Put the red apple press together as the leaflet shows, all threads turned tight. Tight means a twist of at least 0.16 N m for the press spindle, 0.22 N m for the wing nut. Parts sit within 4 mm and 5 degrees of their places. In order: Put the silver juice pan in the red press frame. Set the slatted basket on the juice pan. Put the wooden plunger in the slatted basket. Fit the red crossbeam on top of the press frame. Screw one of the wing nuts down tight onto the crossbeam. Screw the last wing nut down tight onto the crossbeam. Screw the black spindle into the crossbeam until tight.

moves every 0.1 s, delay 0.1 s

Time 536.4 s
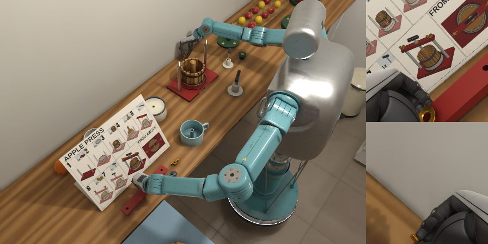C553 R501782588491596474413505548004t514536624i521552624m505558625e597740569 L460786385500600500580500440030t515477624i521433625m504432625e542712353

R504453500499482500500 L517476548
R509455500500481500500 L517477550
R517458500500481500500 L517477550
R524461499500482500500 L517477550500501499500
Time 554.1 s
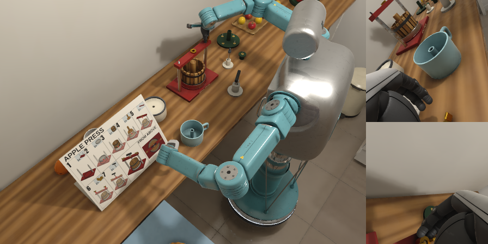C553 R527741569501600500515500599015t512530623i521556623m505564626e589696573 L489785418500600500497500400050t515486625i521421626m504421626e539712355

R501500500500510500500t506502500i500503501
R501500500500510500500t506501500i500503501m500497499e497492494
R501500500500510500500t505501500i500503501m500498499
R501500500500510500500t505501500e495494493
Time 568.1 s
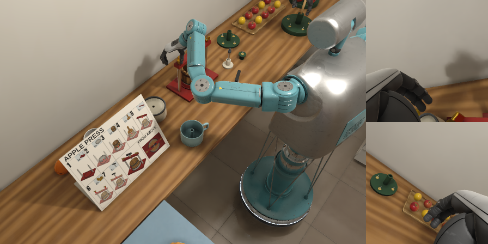C553 R651721602500600500441500581071t515504624i521589625m504589625e735689567 L486738522500600500600500496058t517493625i521419626m504420626e519712452

L484500515t498501499
L493500521500502500500t499498500
L501500523t501496500
L511500521501502501500t506496501
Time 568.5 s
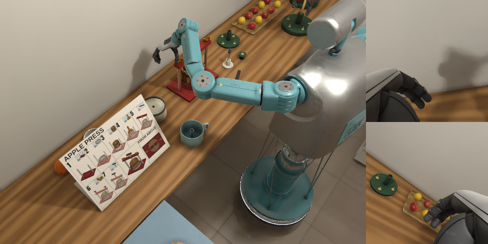C553 R651721602500600500441500581071t515504624i521589625m504589625e735689567 L479738527500600499600500494068t509499623i521416626m504416626e520710457

L519500517t509497501
L524501507500501500500t510500501
L524502497500501500500t508503500
L518501487500501500500t505504500
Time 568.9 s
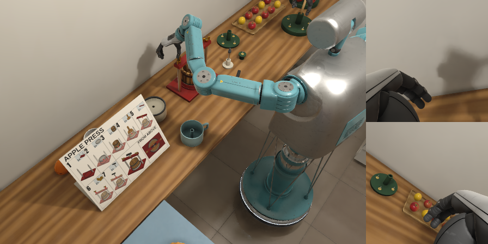C553 R651721602500600500441500581071t515504624i521589625m504589625e735689567 L484738533500600500600500491059t515490624i521416626m504416626e522710461

L511501481500502500500
L500500479t498503500
L491500481500501499500t496503500
L484500487500502499500t495502500
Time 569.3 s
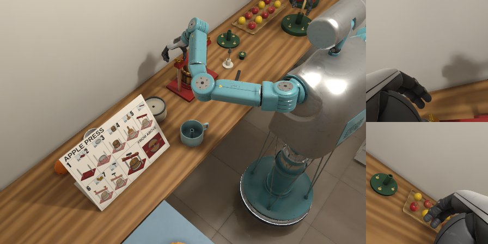C553 R651721602500600500441500581071t515504624i521589625m504589625e735689567 L489739527499600500599501489062t521493624i521416626m504416626e520712454

L480501494t494501500
L479501503500502500500t494499500
L481500512t494497500
L489500519t496495500
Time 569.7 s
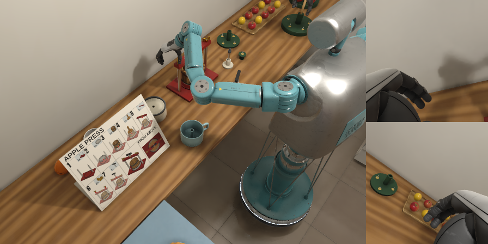C553 R651721602500600500441500581071t515504624i521589625m504589625e735689567 L482739524500600500599500487067t517498624i521416626m504416626e519712451

L497500522500502501500t498494501
L507500521t502493501e505495517
L516500518500502500500t505494501
L521500510t507497501
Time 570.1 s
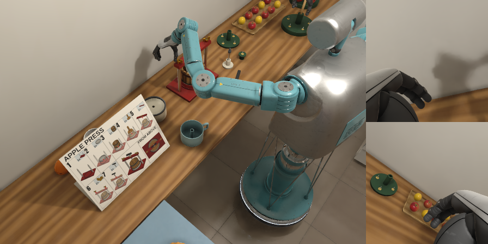C553 R651721602500600500441500581071t515504624i521589625m504589625e735689567 L480739531500600499599500485062t508493624i521416626m504416626e521710459

L523501501500501500500t507501500
L520501491500501500500t506504500
L514501483500502500500t504506500
L505501479t501507500
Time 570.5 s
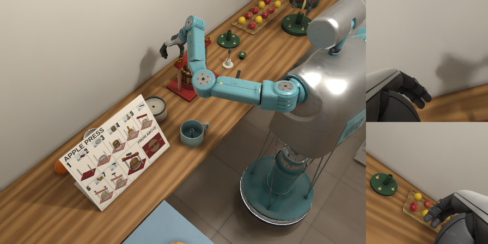C553 R651721602500600500441500581071t515504624i521589625m504589625e735689567 L488739532500600500598500483056t517487625i521416626m504416626e521711458

L496501479500501500500
L486500484500501500500t497505499
L480500491500502500500t496504499
L478500500500502499500t495502500
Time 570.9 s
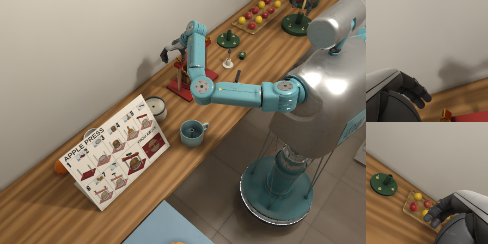C553 R651721602500600500441500581071t515504624i521589625m504589625e735689567 L487739525499600500598501481063t520494625i521416626m504416626e519712450

L480500508500502500500t495499500
L486500517t495496500
L494500521500502500500t497493500
L504500522t500492500
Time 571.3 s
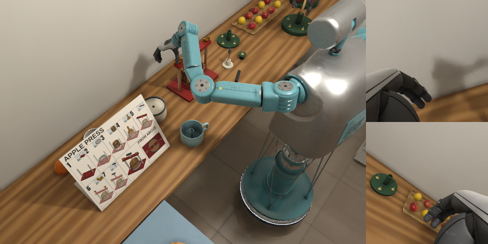C553 R651721602500600500441500581071t515504624i521589625m504589625e735689567 L480739527500600500598500478069t513499624i521416626m504416626e520712453

L512500520
L520501513501501501500t506496501
L523501505500502501500t507499501e499500497
L522501494500502500500t507502501
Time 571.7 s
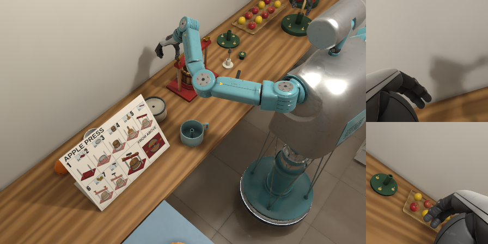C553 R651721602500600500441500581071t515504624i521589625m504589625e735689567 L483739534500600500597500476058t510489624i521416626m504416626e521711459

L517500486t505504501
L508500480500501500500t502505500
L499501479500502500500t500505500
L489501482t498505500
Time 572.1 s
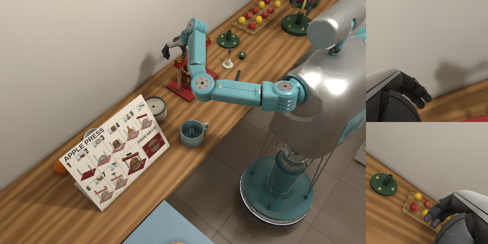C553 R651721602500600500441500581071t515504624i521589625m504589625e735690567 L490739530499600500597501474059t519490625i521416626m504416626e519712453

L483501487500502499500t496504500
L479500496
L479500505500502500500t495500499
L483500514t495498499
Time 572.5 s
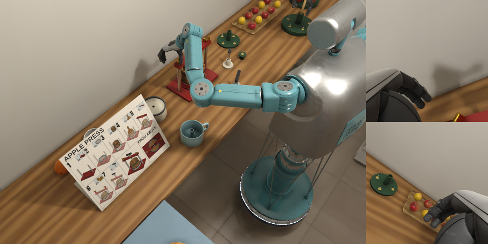C553 R651721602500600500441500581071t515504624i521589625m504589625e735690567 L484739525500600500596500472066t519497625i521416626m504416626e519712448

L490500520500502501500t496496500
L500500522t498494500
L509500521500501500500t501494500
L517500516500502500500t504495501
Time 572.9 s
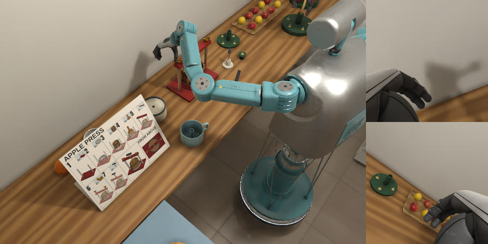C553 R651721602500600500441500581071t515504624i521589625m504589625e735690567 L479739531500600500595500469065t510496624i521416626m504416626e520711455

L522500509t506497501
L523501498500501500500t507500501
L520502489500501500500t507503500e496501485
L512501481500501500500t504505500
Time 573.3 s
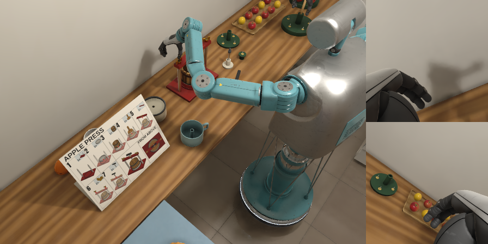C553 R651721602500600500441500581071t515504624i521589625m504589625e735690567 L487739535500600500594500467057t514488624i521416626m504416626e520712457

L503500478500502499500t502506500
L493501480t499506500
L488501485500501500500t497505500
L500501494500501500500t496504500
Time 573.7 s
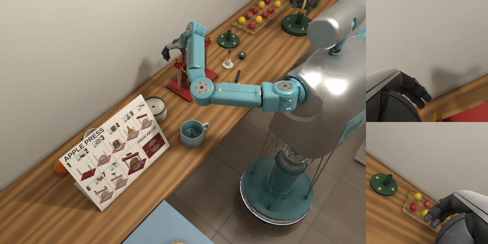C553 R651721602500600500441500581071t515504624i521589625m504589625e735689567 L489739527500600500594500465061t520492625i521416626m504416626e519712448

L514501500t495502500
L517502503t496499500
L512501503t498496500
Lt500495500
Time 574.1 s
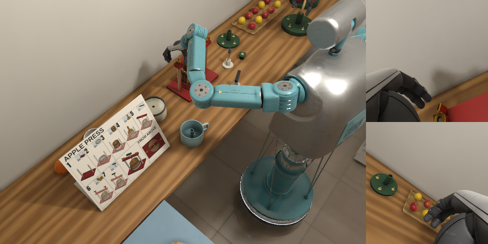C553 R651721602500600500441500581071t515504624i521589625m504589625e735689567 L492740526500600500593500464065t515496624i521416626m504416626e519713447

hold
hold
L500500501
hold
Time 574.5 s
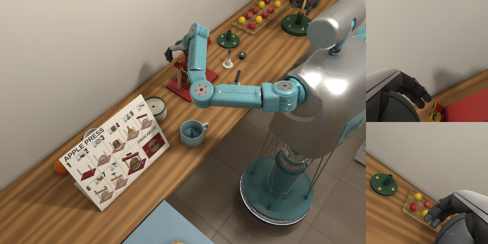C553 R651721602500600500441500581071t515504624i521589625m504589625e735689567 L493740526500600500593500464060t515491624i521416626m504416626e519713447

L500501500500501500500t500495500i500505500m500506500
L500501500500502500500t500489500i500511500m500512500
L500501500500504500500t500489500i500512500m500513500
L500501500500507500500t500489500i500512500m500513500
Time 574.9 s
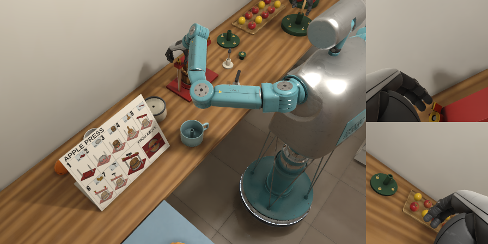C553 R651721602500600500441500581071t515504624i521589625m504589625e735689567 L493740527500600500593500462046t515484625i521423626m504424626e519713447

L500501500500515500500t500490500i500506500m500506500
L500500500500526500500t500491500i500506500m500506500
L499499500500535500500t500498499i500504499m500503499
L499499501500538500500t501488496i499512497m500507497
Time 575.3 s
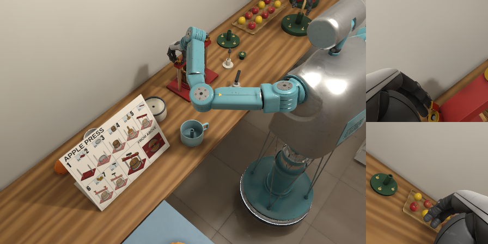C553 R651721602500600500441500581071t515504624i521589625m504589625e735689567 L493741527500600499578500438025t515473625i521433626m504434626e518714443

L500500501500536500500t501481494i499516496m500509497
L500500501501532500500t500483495i500513496
L500500501501530500500t499492498i500506498m500502500
L500500501500529500500t499498499i500503499m500498501e499496504
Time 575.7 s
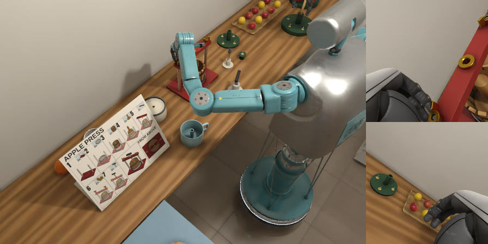C553 R651721602500600500441500581071t515504624i521589625m504589625e735689567 L493741527500600500539500408013t516469623i521438625m504443623e518714438

L500500501500529500500t499500500i500502500
L500500501500529500500m500498501
L501500501500530500500t497498500
L501500501499530500500t495498499
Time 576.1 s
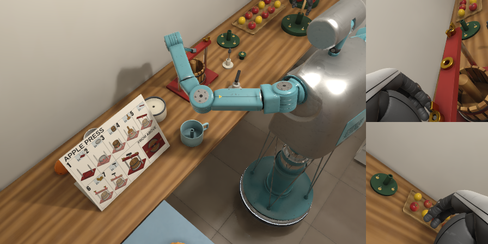C553 R651721602500600500441500581071t515504624i521589625m504589625e735690567 L493741527500600500498500400017t519471623i520437625m504440624e518714441

L502500501499529500500t497497499m500497500
L502500500500529500500i501503499
L502500500500526500500t496497500
L502500500500519501500t495494499i501504499m501500500
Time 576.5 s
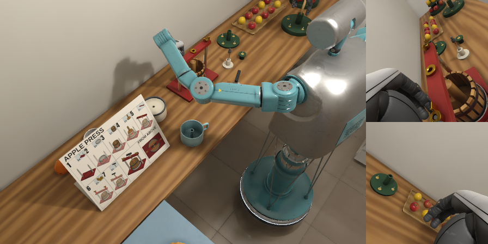C553 R651721602500600500441500581071t515504624i521589625m504589625e735690567 L492741528501600501459501409019t522471623i520436625m504438624e519712451

L503500499499513501500t494490498i501507498m500502500
L501499500500499500500
hold
Li501508498m500504500
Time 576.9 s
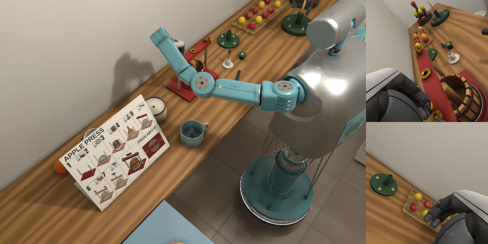C553 R651721602500600500441500581071t515504624i521589625m504589625e735690567 L492740528500600501451501413017t523470624i520437625m504439624e520711456

L501500500
hold
Li501509498m500502500
L501499500t494494498i501505498m500498500
Lt493503500i501497500m500490501
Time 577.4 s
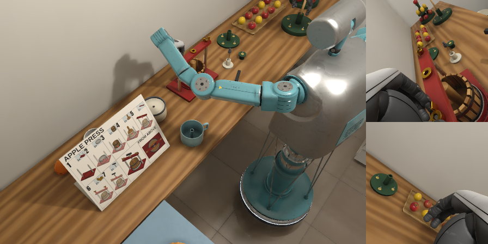C553 R651721602500600500441500581071t515504624i521589625m504589625e735690567 L492740528500600501452501412015t523470624i520437625m504443624e520711455

L501498500t492509500i501489500m500484501
Lt492511501i501488500m500485501
L501491500t491511500i501488500
L501482499t492509500i501494500
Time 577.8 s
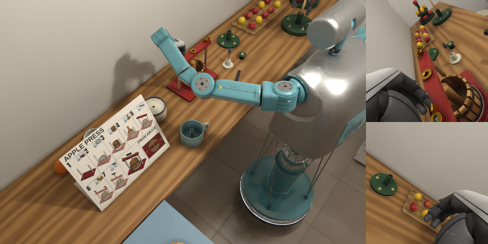C553 R651721602500600500441500581071t515504624i521589625m504589625e735690567 L493740528500600501451501413037t519478624i521427625m504427625e520711455

L506473500500496500500t493505499i500499500
L514467500500490500500t498501500
L521468499500485500500t502498500i500502500
L526474499500482500500t503497501
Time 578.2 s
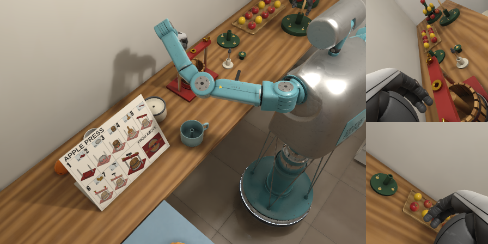C553 R651721602500600500441500581071t515504624i521589625m504589625e735690567 L497728528500600501460501408045t512485624i521424625m504425625e519708454

L531482500500480500500t502497500
L534488500500480500500e497499478
L537494499500480499500e498499482
L539498499500480499500e498497488
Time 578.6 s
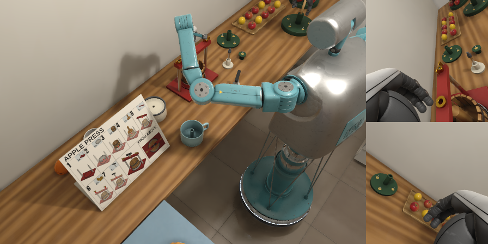C553 R651721602500600500441500581071t515504624i521589625m504589625e735690567 L510721528499600501487501401042t515481624i521425625m504425625e518707445

L539501500500480499500e499498493
L538502500500480499500
L538503500500480499500
L537506499500480499500
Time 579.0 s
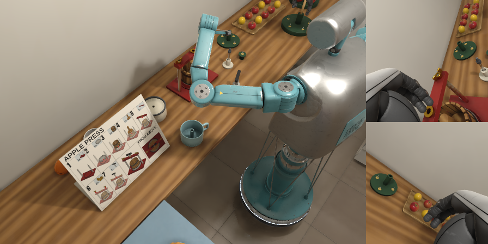C553 R651721602500600500441500581071t515504624i521589625m504589625e735690567 L526721529499600501516501401041t515481624i521425625m504425625e517706441

L535510500500480499500
L533513500500480499500
L532516500500480500500
L531519500500480500500
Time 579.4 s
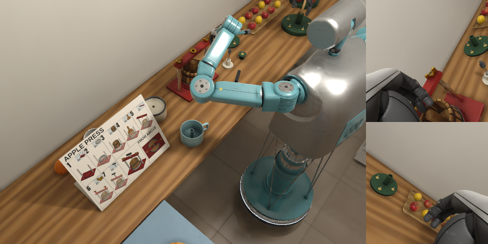C553 R651721602500600500441500581071t515504624i521589625m504589625e735690567 L541726529499600501544501410041t515481624i521425625m504425625e518706447

L530523500500480499500
L529526500500480499500e508497528
L528527500499480499500e510489529
L528526500499480500500e513486532
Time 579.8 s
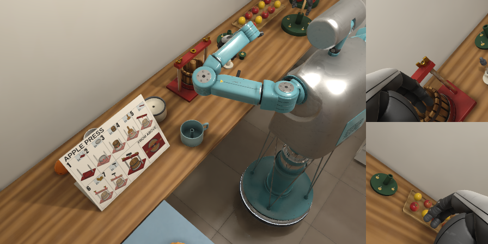C553 R651721602500600500441500581071t515504624i521589625m504589625e735690567 L554736529500600500568501427041t515481624i521425625m504425625e521707458

L528527500500480500500e516489534
L527528500500480500500e517492534
L523529500500481499500e518492531
L517530500500481499500e518493527
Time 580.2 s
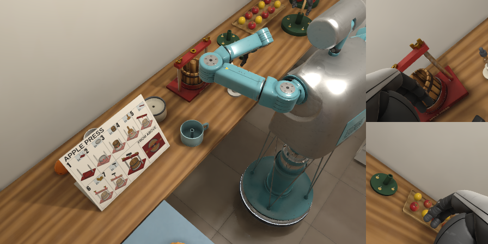C553 R651721602500600500441500581071t515504624i521589625m504589625e735689567 L565747529500600500586500449041t515481624i521425625m504425625e527702473

L510526500500484500500e516494521
L504521499500488500500e509495512
L501512500500493500500e506496507
hold
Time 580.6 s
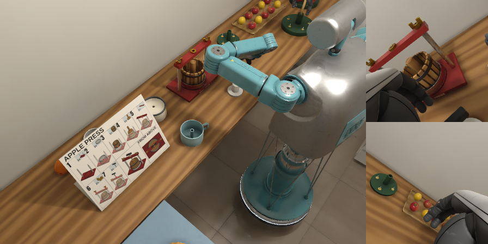C553 R651721602500600500441500581071t515504624i521589625m504589625e735689567 L569758529500600500595500468041t515481624i521425625m504425625e533700482

hold
hold
L499504501t500496500i500504500m500505500
L499509501501500499500i500505500e499498499
L499514501t500496500i500505500m500505500e502494501
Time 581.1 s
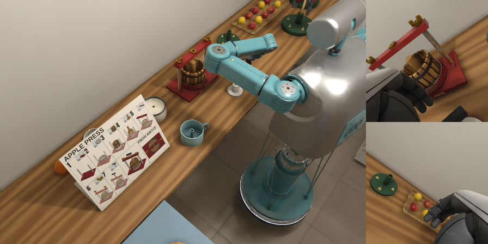C553 R651721602500600500441500581071t515504624i521589625m504589625e735690567 L569759530500600499595500469040t515481624i521426625m504426625e533700483

L500516502t500496500i500505500m500505500e503494503
L500516501i500505500m500505500e504496504
L500515500t500496500i500505500m500505500e504498504
L500510500t500496500i500505500m500506500
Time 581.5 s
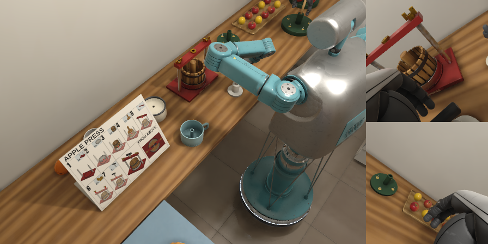C553 R651721602500600500441500581071t515504624i521589625m504589625e735690567 L569765530500600500595500469028t515476624i521433625m504433626e534698484

L500507500t500496500i500505500m500506500
L500504500t500496500i500505500m500506500
Lt500496500i500505500m500506500
Lt500496500i500505500m500506500
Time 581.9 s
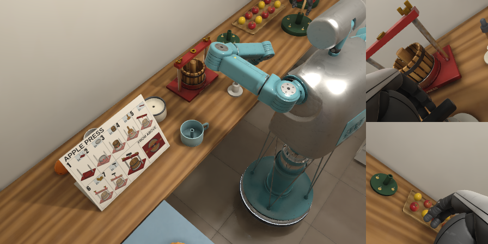C553 R651721602500600500441500581071t515504624i521589625m504589625e735690567 L569768530500600500595500469017t515472624i521439625m504440626e535698484

Lt500498500i500505500m500501499
Lt500496499i500503499m500502499
Lt501487496i499507497m500505497
Lt502478493i499512495m500508497
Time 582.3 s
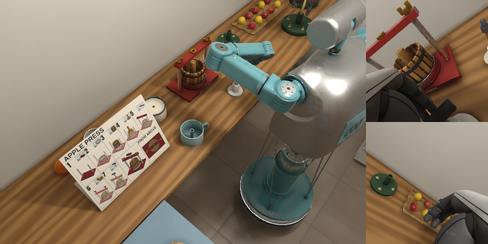C553 R651721602500600500441500581071t515504624i521589625m504589625e735690567 L569768530500600500595500469013t515471625i521442626m504442626e535698484

Lt502476491i499514494m501509496
Li499515494m501509496
hold
Lm500510496
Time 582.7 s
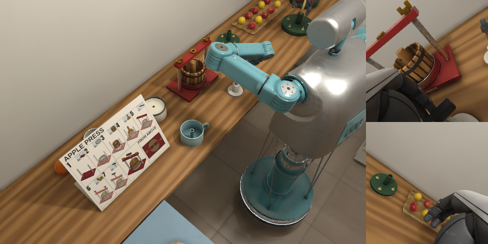C553 R651721602500600500441500581071t515504624i521589625m504589625e735690567 L569769530500600500595500469010t515468624i521443625m504443626e535698484

L500495500
L500486500
L500473500e500481496
L499460500e502463493
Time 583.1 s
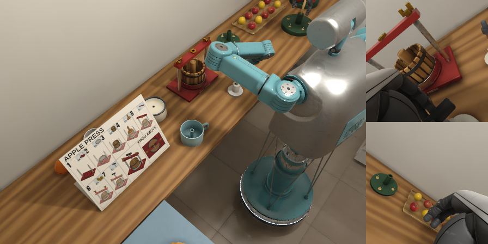C553 R651721602500600500441500581071t515504624i521589625m504589625e735690567 L568766530500600500595500469010t515468624i521443625m504444626e535697484

L493453502500501500500e501461487
L483454506500503500500e494470479
L472459509500505500500e488481473
L465463512500506500500e486486471
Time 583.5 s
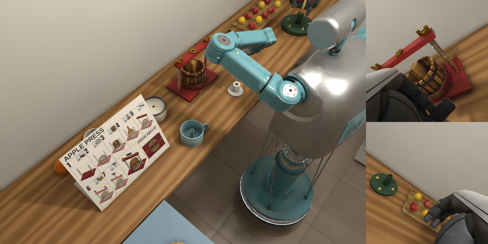C553 R651721602500600500441500581071t515504624i521589625m504589625e735690567 L565748531500600500595500467010t515468624i521442625m503444626e534683478

L461466514500507500500e487491472
L460467514500507500500e489492474
L461468514500508500500e491494477
L461467514501508500500e494494481
